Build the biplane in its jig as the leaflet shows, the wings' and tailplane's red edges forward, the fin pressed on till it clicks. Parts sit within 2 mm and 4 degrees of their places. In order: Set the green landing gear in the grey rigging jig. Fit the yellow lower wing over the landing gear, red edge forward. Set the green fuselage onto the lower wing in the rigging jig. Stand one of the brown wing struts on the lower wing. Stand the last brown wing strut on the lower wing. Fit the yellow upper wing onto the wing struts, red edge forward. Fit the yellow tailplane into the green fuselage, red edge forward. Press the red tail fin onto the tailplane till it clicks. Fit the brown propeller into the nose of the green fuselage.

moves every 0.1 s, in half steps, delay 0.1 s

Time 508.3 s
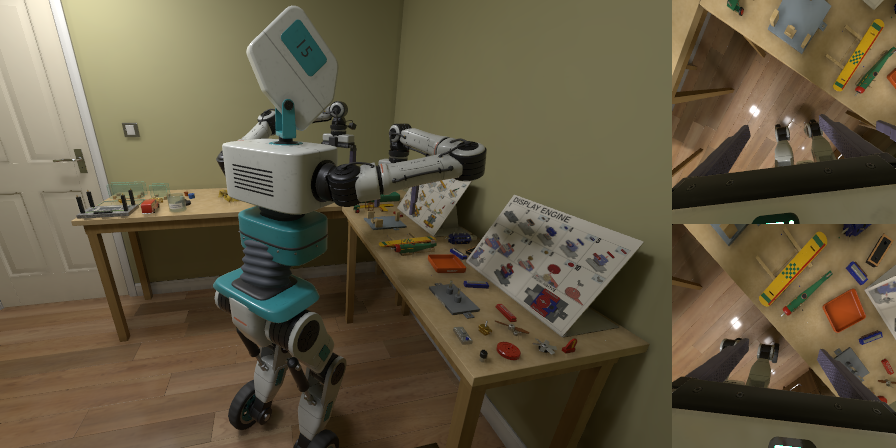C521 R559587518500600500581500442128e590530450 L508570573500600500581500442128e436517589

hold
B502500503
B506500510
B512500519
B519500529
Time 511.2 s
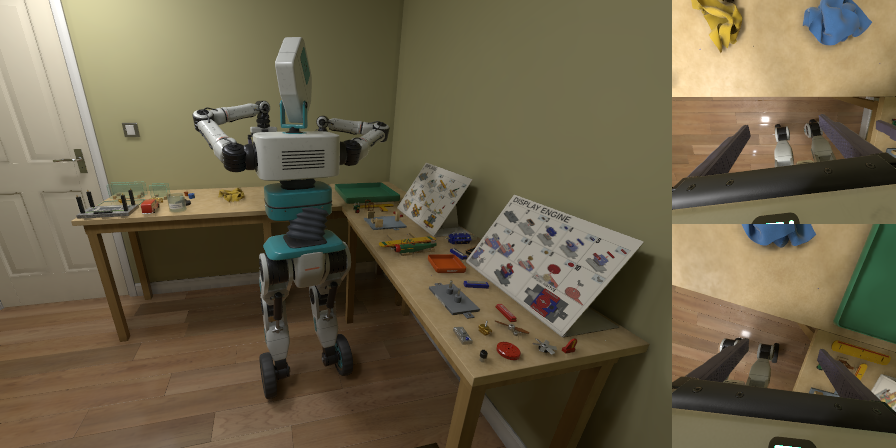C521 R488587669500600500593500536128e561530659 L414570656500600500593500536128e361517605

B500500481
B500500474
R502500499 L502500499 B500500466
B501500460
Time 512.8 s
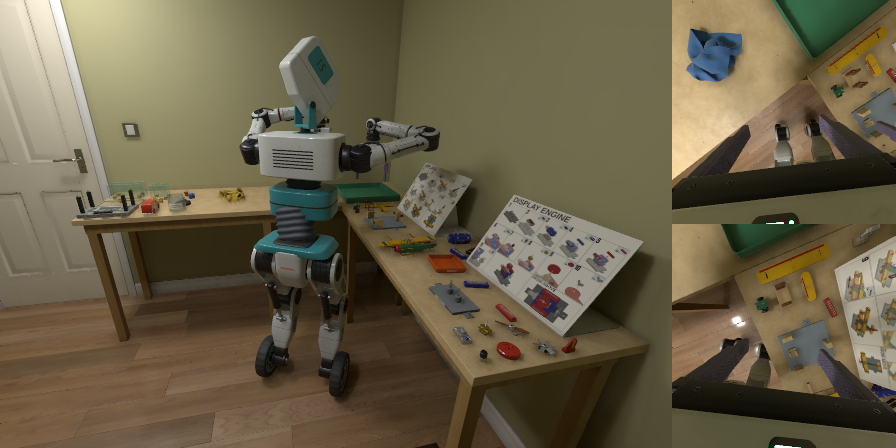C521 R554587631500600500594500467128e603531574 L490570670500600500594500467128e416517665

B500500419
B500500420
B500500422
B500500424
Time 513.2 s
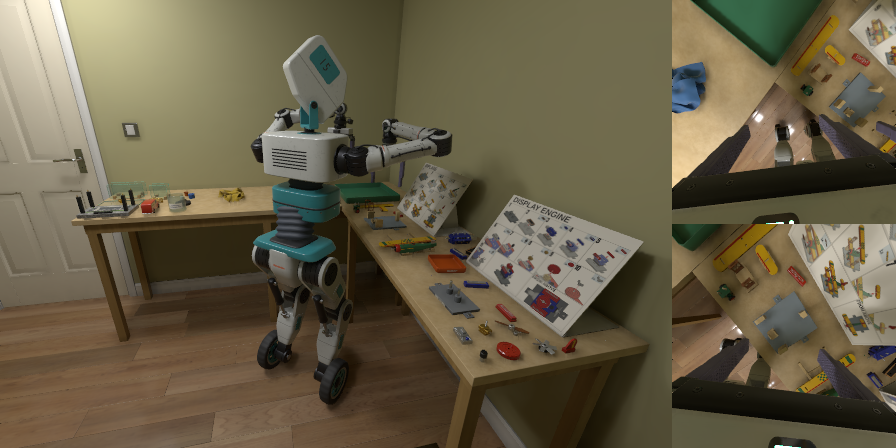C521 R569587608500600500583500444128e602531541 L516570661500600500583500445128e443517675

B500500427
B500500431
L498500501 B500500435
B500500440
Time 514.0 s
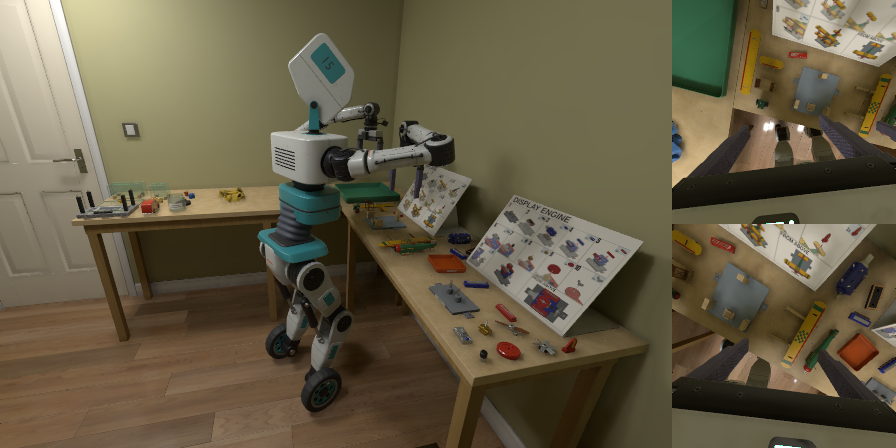C521 R579587568500600500557500418128e586530494 L549570637500600500557500418128e486517676

B500500471
B500500477
B500500484
R501500502 L498500501 B500500492
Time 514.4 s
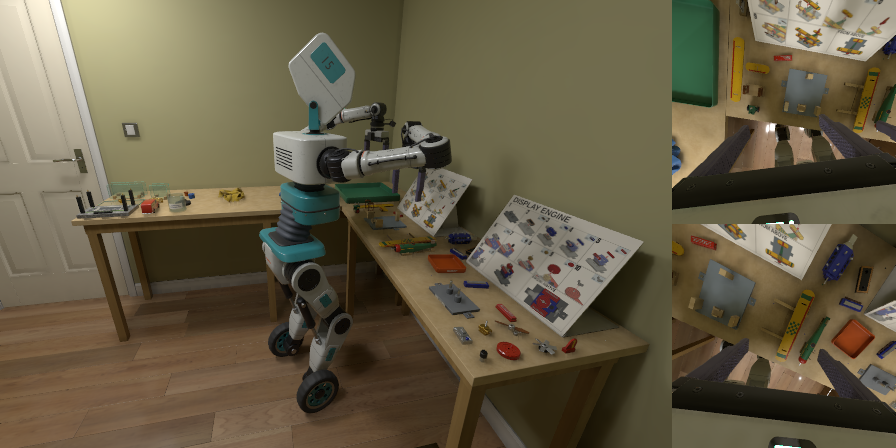C521 R579587560500600500551500414128e580530486 L554570631500600500551500414128e494517675

hold
hold
hold
hold
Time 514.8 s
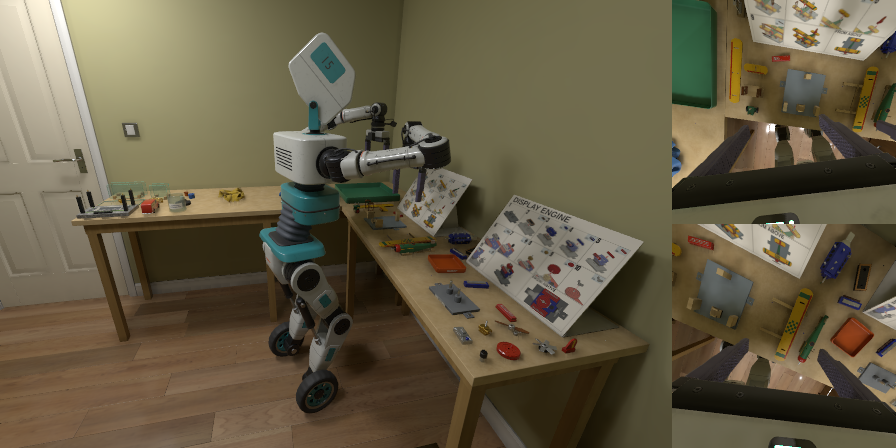C521 R579587560500600500551500414128e580530486 L554570631500600500551500414128e495517675

R501508494500502500460 L496510505500502500460
R502518486500504500460 L491522512500504500460
R505534474500508500460 L484542522500506500460
R508550464500512500500 L477560532500510500500
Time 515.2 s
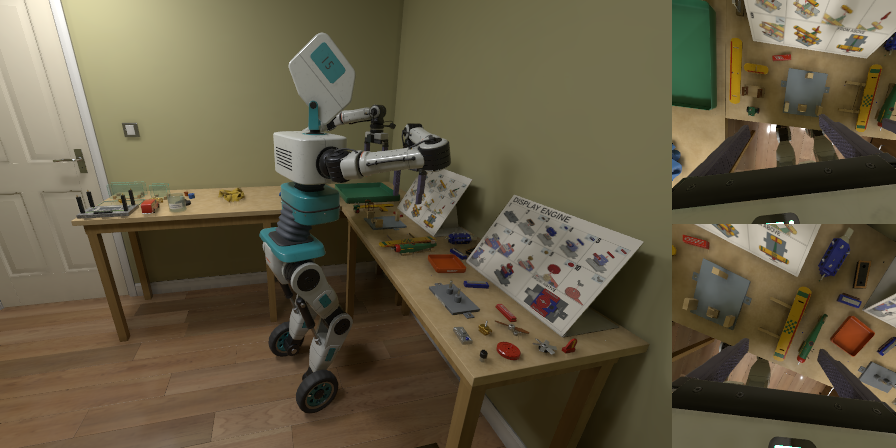C521 R580591557500600500548500412114e579533482 L552575634500600500548500412116e492520678

R510566453500516500460 L470578543500512500460
R510580443500520500460 L467590550500514500476
R511584439500520500460 L464596552500516500500
R511582439500520500500 L463596550500516500500e451544534
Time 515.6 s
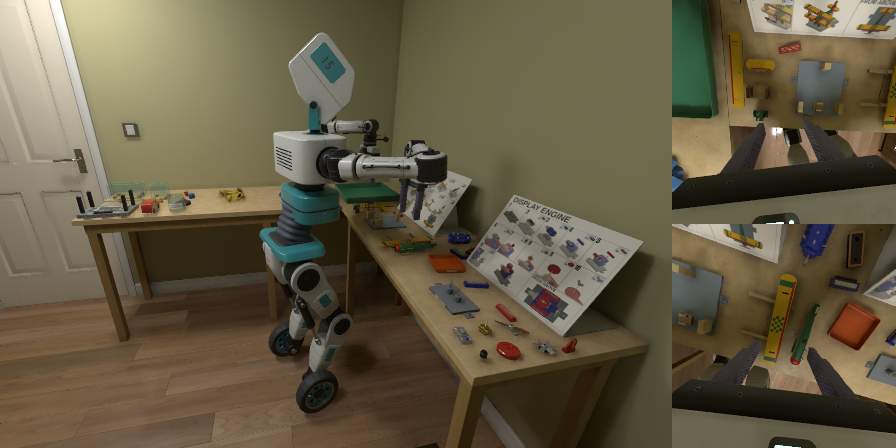C521 R582608545500600500535500406088e573541470 L545594644501600500538500408070e483532688

R510570447499518498500 L463596550500514500500
R507556460499514498500 L464592549500514500500
R505538474500510500500 L468582547501514502500
R504522482500506500500 L473568538501512502500
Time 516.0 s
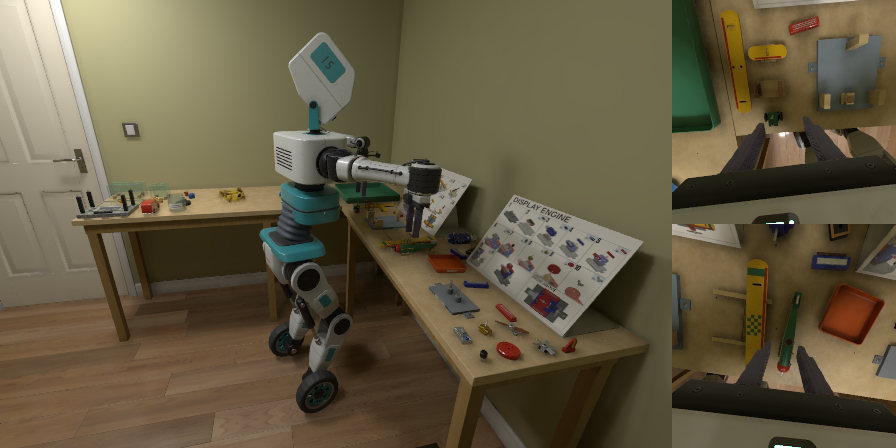C521 R584620536500600500524500403048e567546463 L537615655500600500528500404070e473541693

R503510490 L482546523500508500500
R500504497 L489528516
L496512508
hold
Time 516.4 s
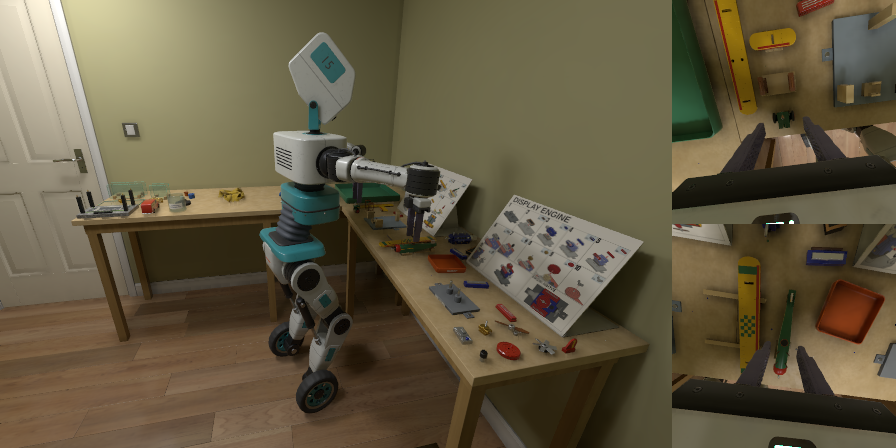C521 R584622535500600500523500403048e567546462 L534622659500600500524500403070e469544695

L500500500
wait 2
L500506500500502500500
L502514499
L502530499
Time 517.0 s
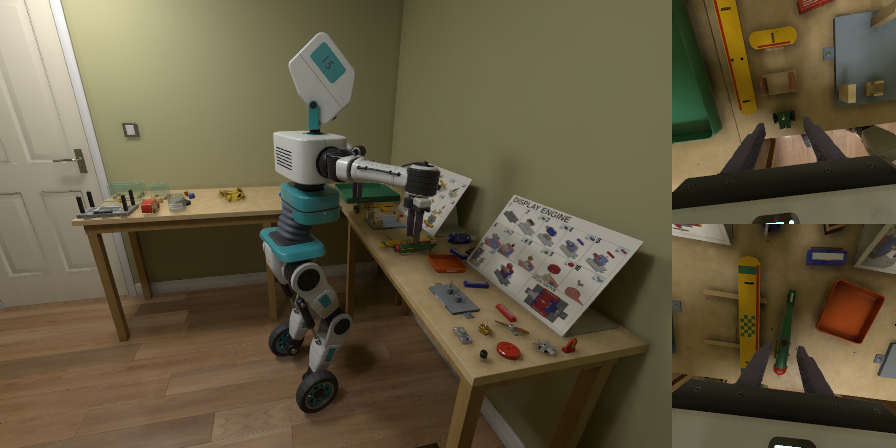C521 R584622535500600500523500403048e567546462 L534624659500600500524500403070e469545695

L503542500500502500500
L500548500
L500546500
L500534500e506510498
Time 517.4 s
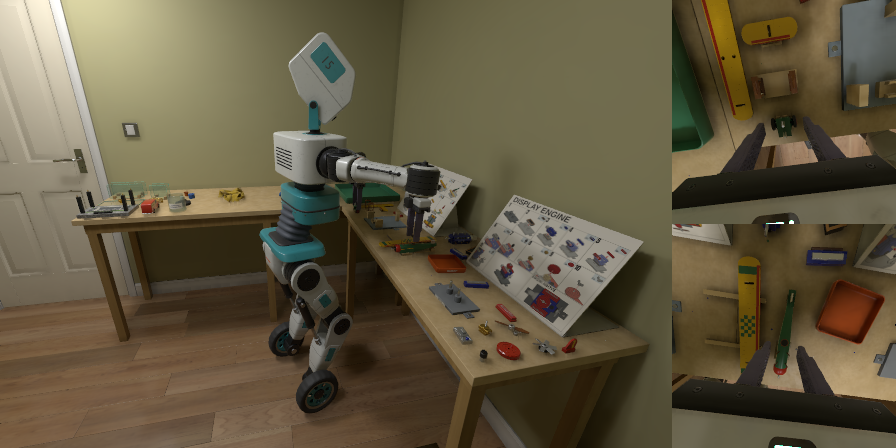C521 R584622535500600500523500403048e567546462 L535633659500600500523500403070e470549694

L502520499e506502498
L500508500
R500500500 L500504500
hold
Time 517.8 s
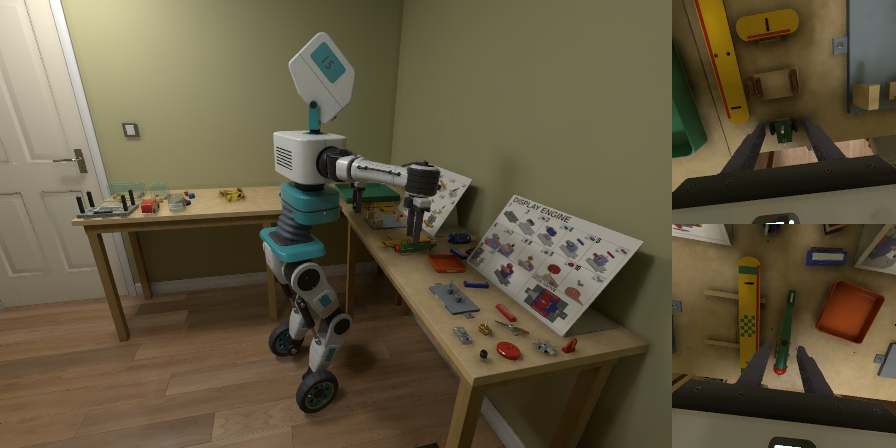C521 R584622535500600500523500403048e567546462 L535636659500600500523500403070e471550694

L500500500500500500470
hold
hold
hold
hold
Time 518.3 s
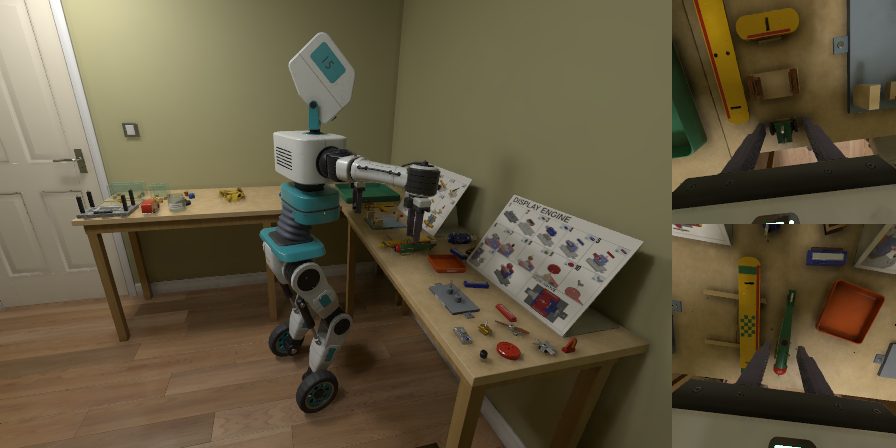C521 R584622535500600500523500403048e567546462 L535636659500600500523500403049e471550694

hold
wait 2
L500488500
L502474499
L504452495
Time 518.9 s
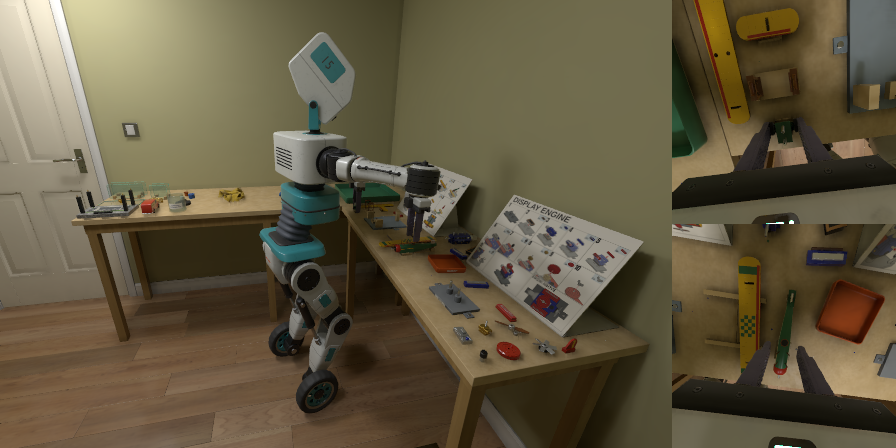C521 R584622535500600500523500403048e567546462 L535634659500600500523500403048e471549694

L505434486
L515434466
L527446442
L539470418
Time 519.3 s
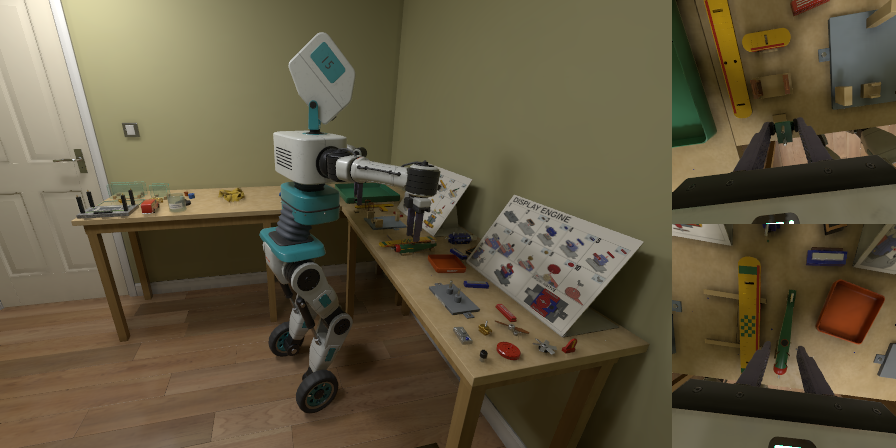C521 R584622535500600500523500403048e567546462 L537621654500600500523500403048e476544692

L545490404e587486459
L547498397e590490450
Re498494501 L547500397
L544506402
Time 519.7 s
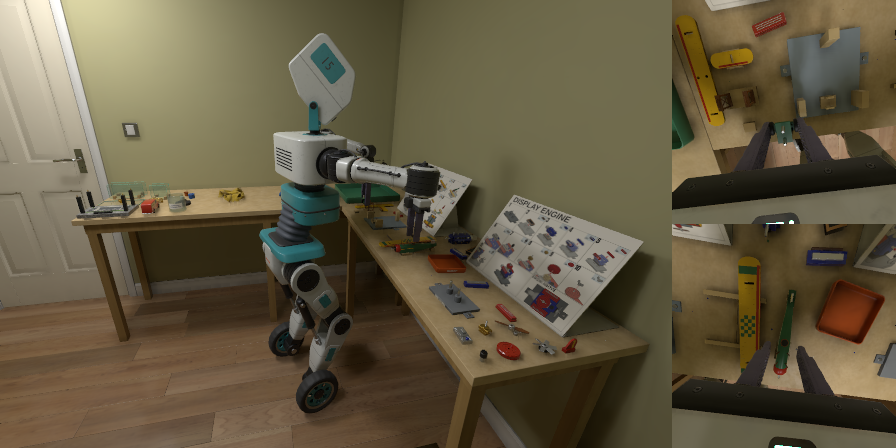C521 R584622535500600500523500403048e567546462 L547619632499600500523501403048e496541681

L538518411
L529538436
L520550460
L508546481
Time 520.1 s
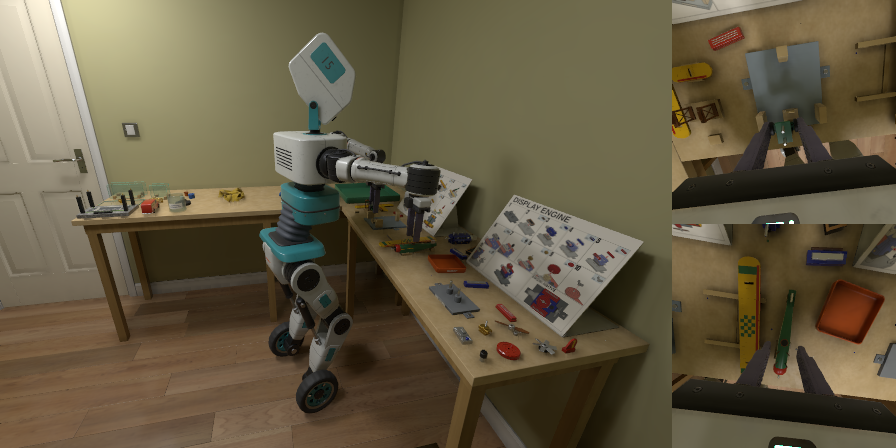C521 R584622535500600500523500403048e567546462 L555625615499600500523500403048e507546671

L504530495
L500514500
hold
hold
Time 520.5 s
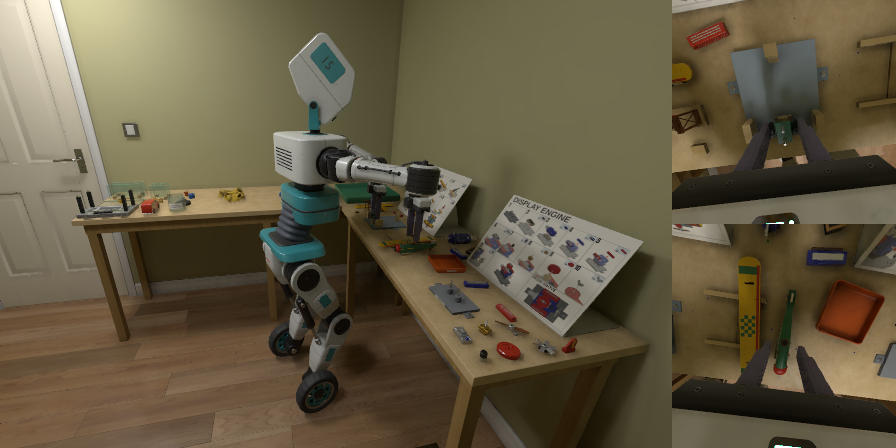C521 R584622535500600500523500403048e567546462 L555630614500600500523500403048e508548670

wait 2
L500502500
L500506500
L498508501
L500508500
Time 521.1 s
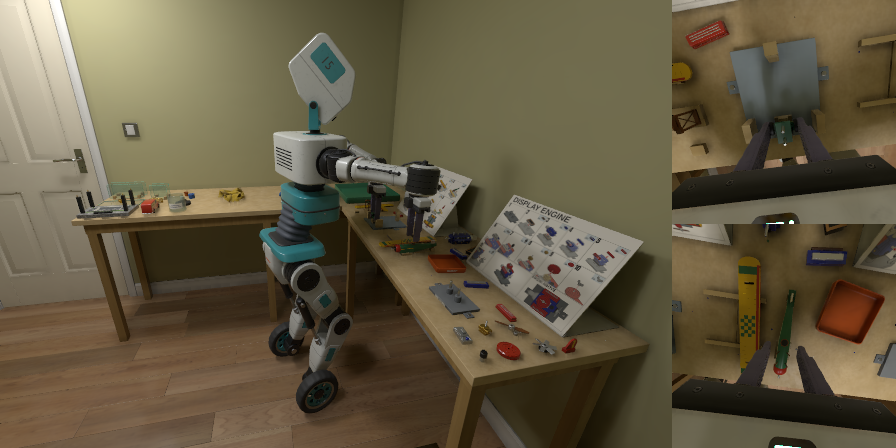C521 R584622535500600500523500403048e567546462 L555631614500600500523500403048e508548670

L500508500
L500510500
L500510500
L500508500
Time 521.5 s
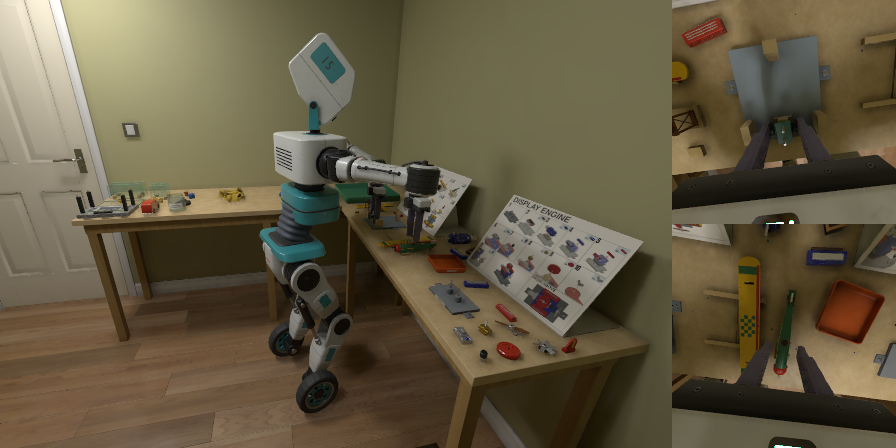C521 R584622535500600500523500403048e567546462 L555633614500600500523500403048e508550670

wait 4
L500500500500500500522
hold
hold
hold
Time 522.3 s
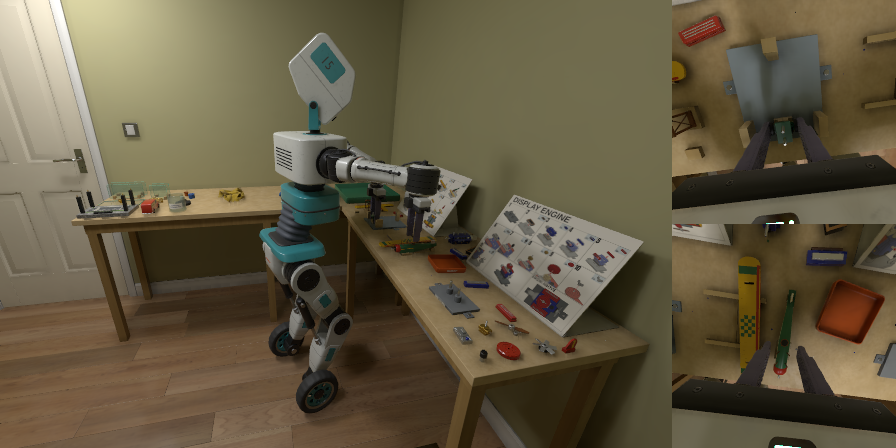C521 R584622535500600500523500403048e567546462 L555634614500600500523500403048e508550670

hold
hold
L500496500
L500486500
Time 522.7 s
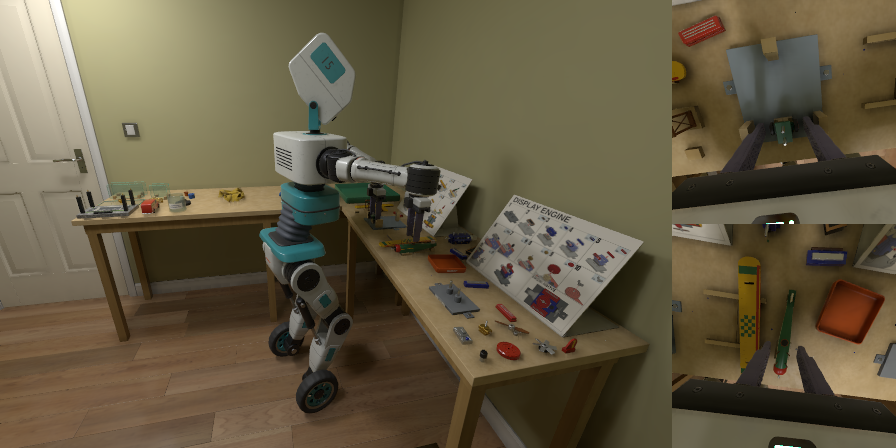C521 R584622535500600500523500403048e567546462 L555634614500600500523500403070e508550670

L500468500
L500442500
L501420504
L502412519
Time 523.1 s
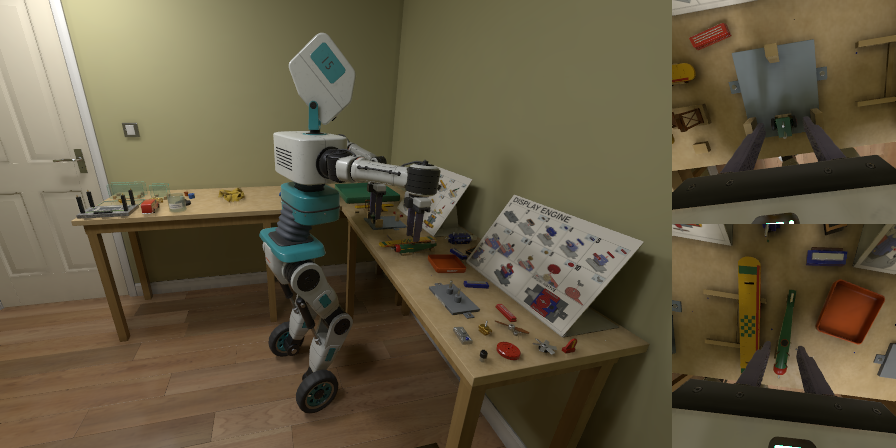C521 R584622535500600500523500403048e567546462 L555624614500600500523500403070e507544671

L502422539501500502492
L505452569
L508480594
L507500610
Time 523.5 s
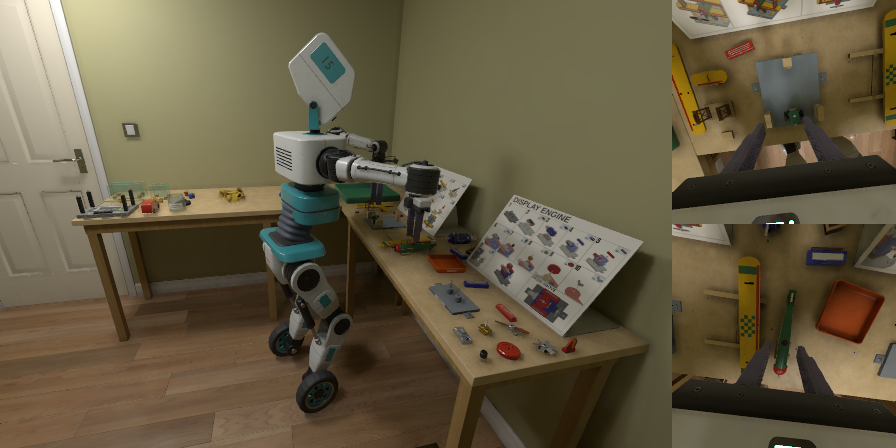C521 R584622535500600500523500403048e567546462 L556610625500600500523500403070e500539678

L508512617
L507516620
L509516621
L507516620
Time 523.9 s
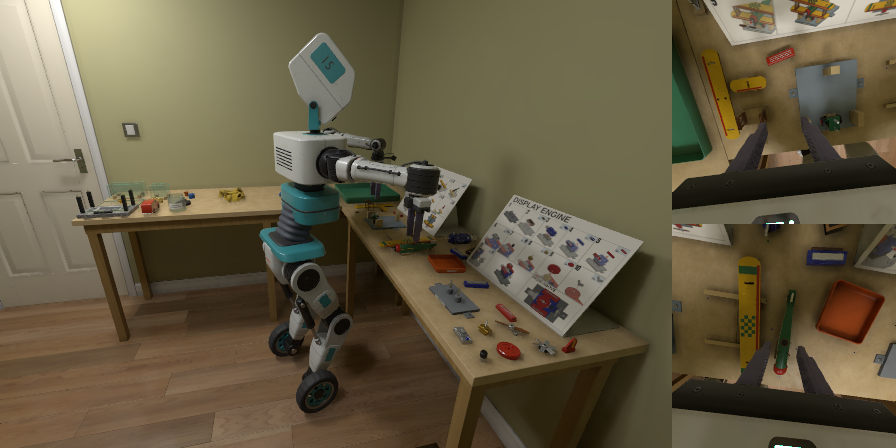C521 R584622535500600500523500403048e567546462 L558612651500600500523500403062e490541685

L509516618
L510520613
L509530601
L505548574
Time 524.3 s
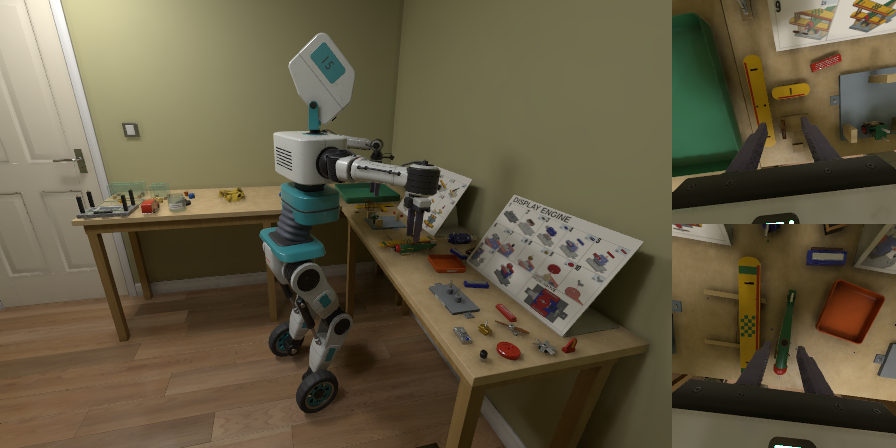C521 R584622535500600500523500403048e567546462 L560617677499600500523500403062e486545688

L502556546
L503546520
L502530506
L500514500
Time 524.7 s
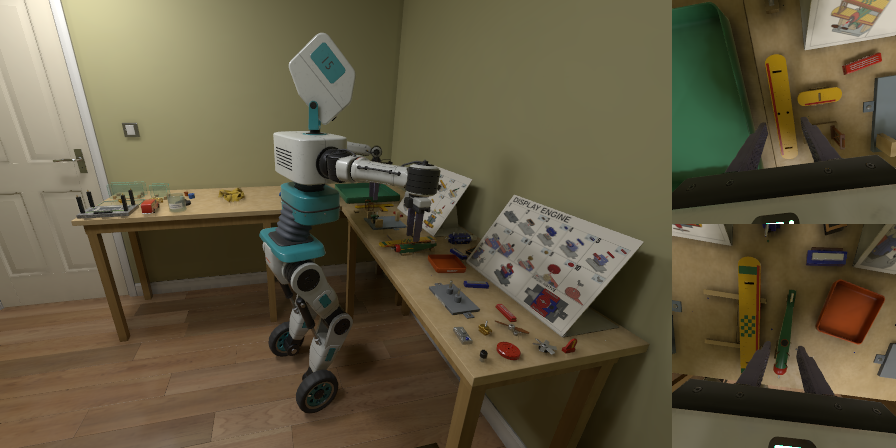C521 R584622535500600500523500403048e567546462 L560627686500600500523500403062e486550688

hold
hold
hold
hold
L500508500499500498494
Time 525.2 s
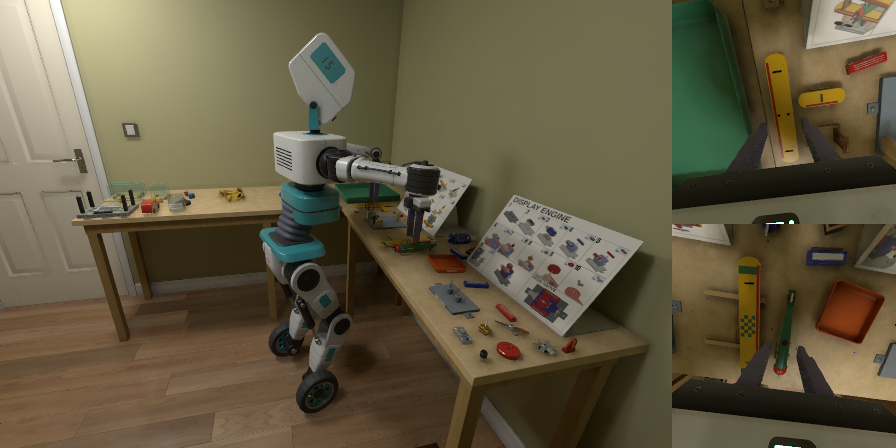C521 R584622535500600500523500403048e567546462 L560628686500600500523500403062e486550688

L500518500
L500534500500500500500e508508497
L502544499
L502536499
